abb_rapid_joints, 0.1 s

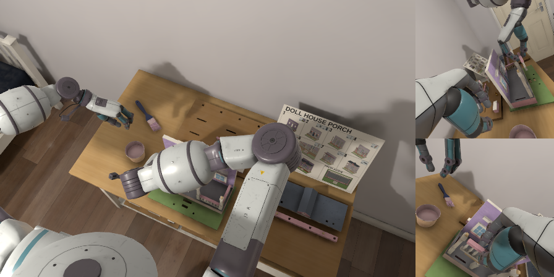R joints 111 10 -112 130 57 -93 127, 440 107 247, -1 -7 -100, 100 -8 0, 5, tips 21 46 153, 33 71 154, 9 70 154. L joints 105 75 -111 101 141 -49 -77, 589 338 264, 6 -25 -97, -23 94 -26, 19, tips 21 -38 153, 34 -78 155, 9 -78 155. Torso joints 554. Base. Camera 79 -208 1441, 42 15 -89, 32 -95 0
T_ROB_R: MoveAbsJ [111.0,10.1,-112.4,129.8,56.9,-92.6,126.8], vmax, fine, tool0;
T_ROB_R: g_MoveTo 4.7;
T_ROB_R: Set_thumb [21.5,45.7,152.7];
T_ROB_R: Set_index [33.1,71.2,154.4];
T_ROB_R: Set_middle [8.5,70.4,154.1];
T_ROB_L: MoveAbsJ [105.4,74.8,-110.5,101.4,140.9,-49.3,-76.8], vmax, fine, tool0;
T_ROB_L: g_MoveTo 19.4;
T_ROB_L: Set_thumb [21.5,-38.0,153.4];
T_ROB_L: Set_index [33.8,-78.0,155.2];
T_ROB_L: Set_middle [8.7,-77.6,154.7];
Set_torso [553.7];
Set_base [0.0,0.0,0.0];

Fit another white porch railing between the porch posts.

T_ROB_R: MoveAbsJ [107.0,8.6,-117.0,128.8,50.9,-91.8,129.4], vmax, fine, tool0;
T_ROB_R: g_MoveTo 0.0;
T_ROB_R: Set_thumb [22.8,61.9,147.5];
T_ROB_R: Set_index [31.7,62.5,151.4];
T_ROB_R: Set_middle [8.1,62.2,150.3];
T_ROB_L: MoveAbsJ [105.5,74.9,-110.5,101.4,141.0,-49.3,-76.8], vmax, fine, tool0;
T_ROB_L: g_MoveTo 19.7;
T_ROB_L: Set_thumb [21.8,-37.4,153.4];
T_ROB_L: Set_index [33.8,-78.5,155.2];
Set_base [-0.1,0.1,0.0];
